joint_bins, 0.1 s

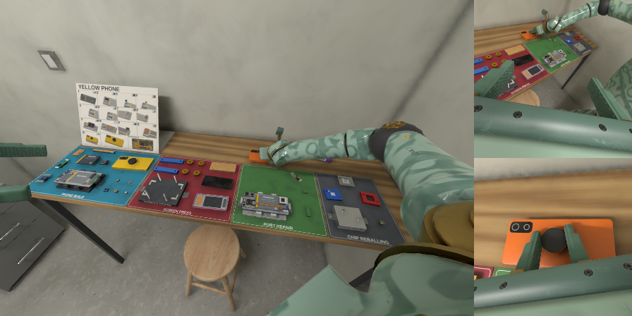R joints 74 59 -102 84 32 -51 -71, 593 -471 42, 69 -32 -65, -42 -91 0, 34. L joints 64 52 -38 105 -80 83 -62, 454 142 371, 1 -92 -39, -99 -5 9, 110. Torso joints 377. Base. Camera 126 -42 568, 64 -37 -67, -50 -87 0

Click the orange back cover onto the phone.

131 132 129 137 132 121 128 56 128 128 128 128 128 128 128 255 128 128 128 128
